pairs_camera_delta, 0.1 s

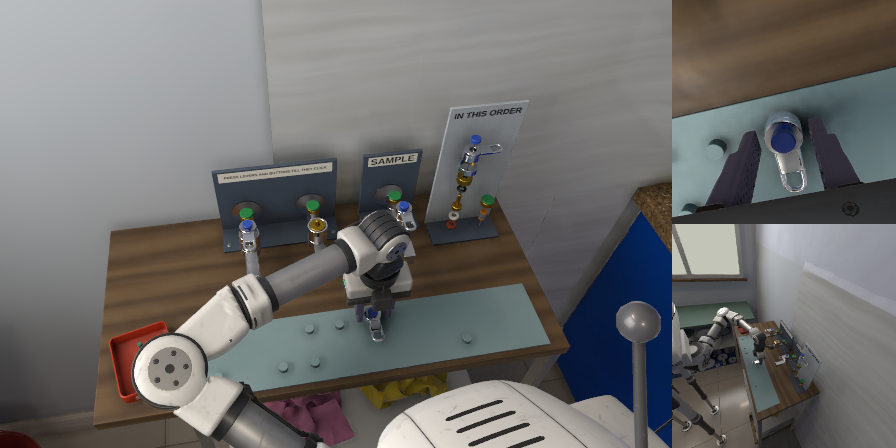R 69 163 1036, -2 64 76, 98 -12 13, 42. Base. Camera 924, 3 -64 -76

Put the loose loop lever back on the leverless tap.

position x=+0 y=+2 z=+4 rotation rx=+0.0 ry=-0.1 rz=+0.0 grip=-40
